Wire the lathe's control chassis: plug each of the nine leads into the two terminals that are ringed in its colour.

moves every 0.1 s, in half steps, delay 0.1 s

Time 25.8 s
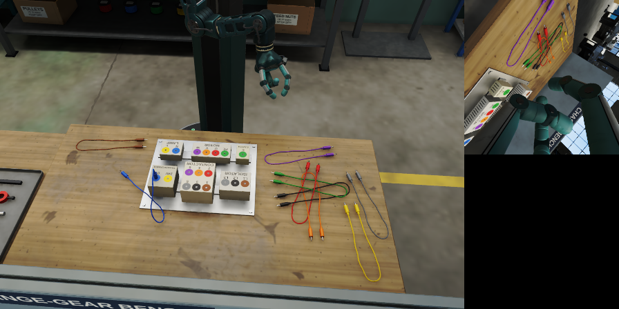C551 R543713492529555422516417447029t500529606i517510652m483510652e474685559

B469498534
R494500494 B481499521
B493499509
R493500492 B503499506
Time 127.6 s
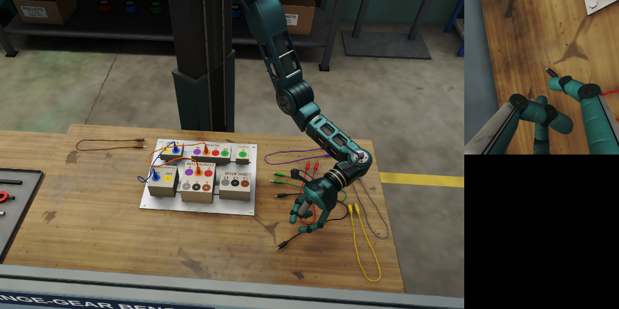C551 R544735375447577463563564543029t500530607i517510653m483510652e546688455

hold
hold
R500500500
hold
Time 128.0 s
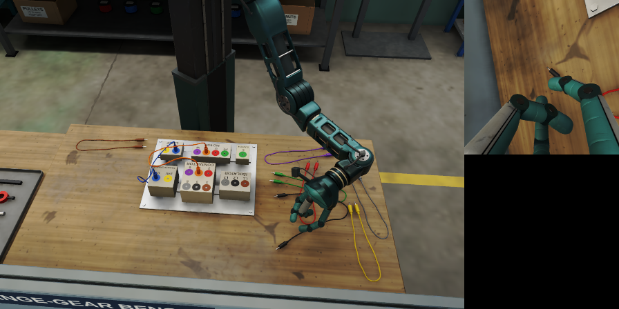C551 R544733375447577464563564543029t500529607i517510653m483510652e547687454

hold
hold
R500510502e500510500
R500526500e500526500
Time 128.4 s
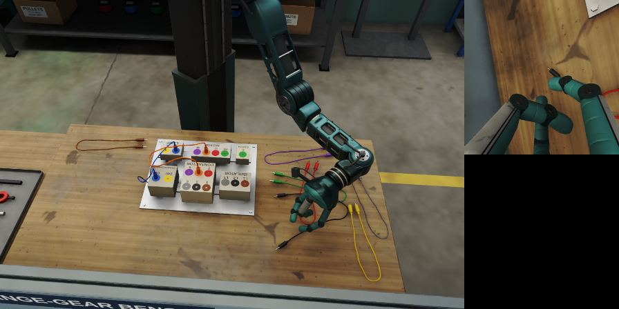C551 R544733374447576464563564543029t500529607i517510653m483510652e546687454

R500542500e502538498
R500550498e502540496
R500550500e502540498
R500544500e500540498
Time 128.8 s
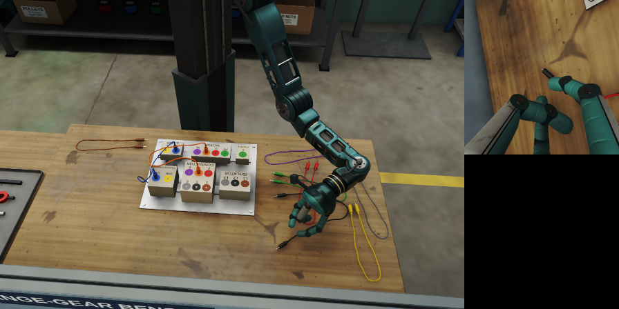C551 R544742374447576464563564543029t500530607i517510653m483510652e547694454

R500530500e498542502
Re498530502
hold
hold
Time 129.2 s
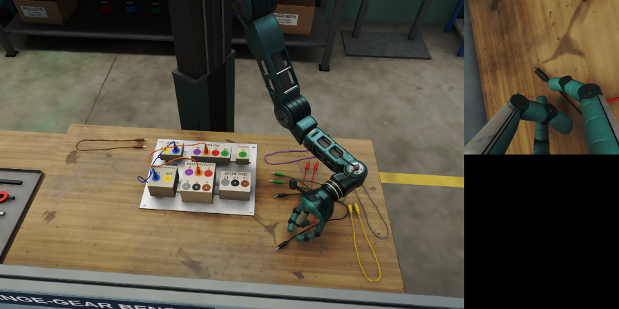C551 R544747374447576464563564543029t500529607i517510653m483510652e546702454

R500502502
hold
Ri498499500m502499501
R500500500
Rm501499500
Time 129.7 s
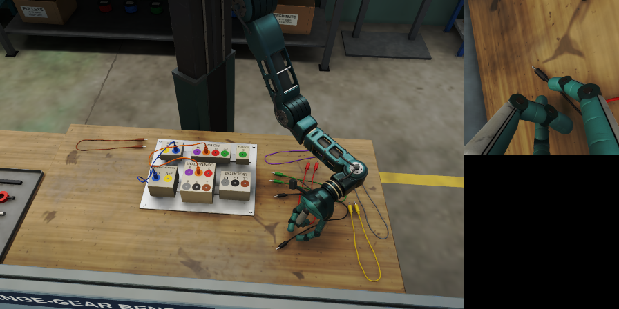C551 R544747375447576464563564543028t500530607i516509653m484509653e546702454

hold
hold
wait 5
R492510495500502500500
R483520491
